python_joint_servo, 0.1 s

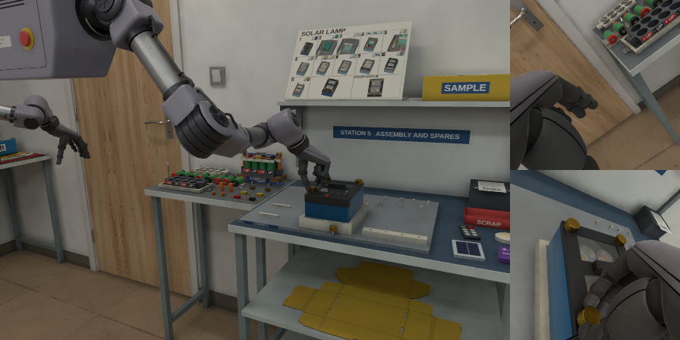R joints -13 40 100 12 -57 49, 420 -531 129, 0 0 -100, 83 -55 0, 14, tips 15 33 124, 22 63 125, 5 61 126, -12 42 56, -27 39 52. L joints -53 51 136 0 -46 51, 274 359 178, 0 0 -100, -100 0 0, 96, tips 15 12 123, 26 -105 124, 5 -106 125, -16 -106 122, -40 -102 103. Torso joints 569. Base. Camera -634 -919 451, 85 47 -23, 48 -88 -3
right.servo_j([-0.226, 0.699, 1.739, 0.206, -1.000, 0.857])
right.gripper.move(0.014)
right.move_thumb(0.015, 0.033, 0.124)
right.move_index(0.022, 0.063, 0.125)
right.move_middle(0.005, 0.061, 0.126)
right.move_ring(-0.012, 0.042, 0.056)
right.move_little(-0.027, 0.039, 0.052)
left.servo_j([-0.918, 0.897, 2.369, 0.008, -0.803, 0.892])
left.gripper.move(0.096)
left.move_thumb(0.015, 0.012, 0.123)
left.move_index(0.026, -0.105, 0.124)
left.move_middle(0.005, -0.106, 0.125)
left.move_ring(-0.016, -0.106, 0.122)
left.move_little(-0.040, -0.102, 0.103)
torso.move(0.569)
base.move(0.000, 0.000, 0.000)

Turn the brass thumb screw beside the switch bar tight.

right.servo_j([-0.219, 0.697, 1.738, 0.206, -1.008, 0.857])
right.gripper.move(0.000)
right.move_thumb(0.016, 0.047, 0.119)
right.move_index(0.021, 0.056, 0.123)
right.move_middle(0.005, 0.050, 0.121)
left.servo_j([-0.918, 0.901, 2.368, 0.007, -0.801, 0.896])
